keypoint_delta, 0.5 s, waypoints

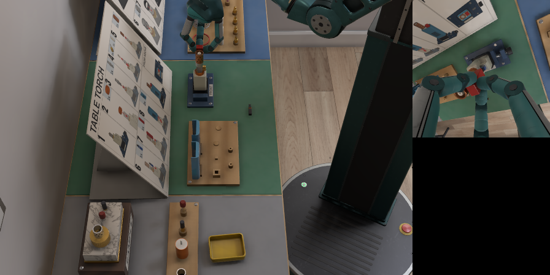R -32 1056 1096, -15 97 -18, 82 23 52, 7, tips 0 -16 151, 1 1 149, -15 9 151. Base. Camera 1209, -1 80 60, 100 1 0

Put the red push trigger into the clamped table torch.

R501503499503501506492498500t499514493i495498497m517486488 B500500500
